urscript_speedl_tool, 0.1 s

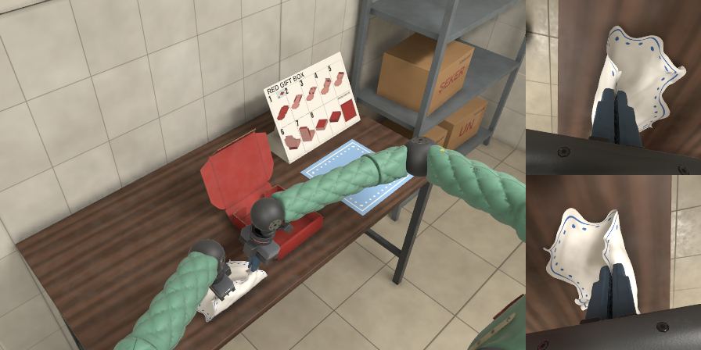R -31 1122 839, -19 98 -6, 67 9 -74, 2. L -123 1123 750, 7 98 18, -67 -9 74, 2. Base. Camera 1214, 0 68 74, 100 0 0

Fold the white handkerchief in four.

speedl(in_tool([-0.010, -0.054, -0.005, -0.54, 0.02, 0.09]), a=5) # right
rq_move(244) # right
speedl(in_tool([0.004, 0.064, 0.002, 0.58, 0.05, -0.10]), a=5) # left
rq_move(245) # left
set_base([0.000, 0.000, 0.00])
